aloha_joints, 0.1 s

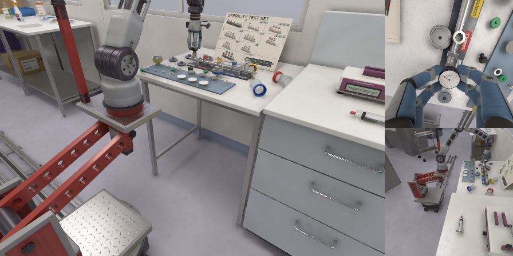R joints -5 31 89 1 60 169, 896 57 968, -1 1 -100, -96 -28 0, 27, tips 19 -21 146, 18 23 146, -18 22 146, -18 -21 146. Torso joints 354. Base. Camera -240 -769 1316, 67 50 -55, 60 -80 0
[-0.092, 0.547, 1.555, 0.012, 1.044, 2.947, 0.22, 0.019, -0.021, 0.146, 0.018, 0.023, 0.146, -0.018, 0.022, 0.146, -0.018, -0.021, 0.146, 0.354, 0.000, 0.000, 0.000]

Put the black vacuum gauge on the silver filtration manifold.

[-0.091, 0.548, 1.555, 0.012, 1.044, 2.945, 0.29, 0.019, -0.028, 0.146, 0.018, 0.028, 0.146, -0.018, 0.028, 0.146, -0.018, -0.027, 0.146, 0.354, 0.000, 0.000, 0.000]
